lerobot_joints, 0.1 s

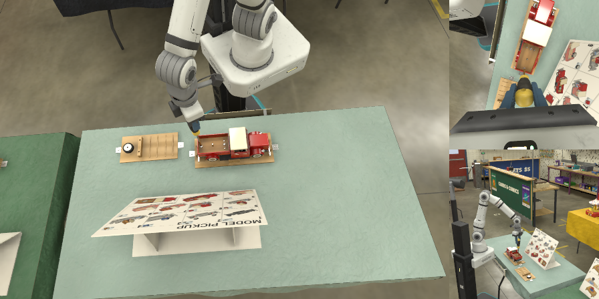R joints 58 8 126 0 45 34, 266 -326 237, 0 -1 -100, 100 -3 0, 31. Torso joints 531. Base. Camera 658 -393 892, -37 14 -92, 48 88 -6
{"j1.pos": 57.7, "j2.pos": 8.1, "j3.pos": 126.4, "j4.pos": 0.0, "j5.pos": 45.1, "j6.pos": 33.8, "grip.pos": 28, "t1.pos": 531.0, "forward.pos": 0.0, "left.pos": 0.0, "turn_left.pos": 0.0}

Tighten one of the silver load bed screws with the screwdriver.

{"j1.pos": 57.6, "j2.pos": 8.0, "j3.pos": 126.5, "j4.pos": -0.4, "j5.pos": 44.9, "j6.pos": 4.2, "grip.pos": 20, "t1.pos": 531.0, "forward.pos": 0.0, "left.pos": 0.0, "turn_left.pos": 0.0}
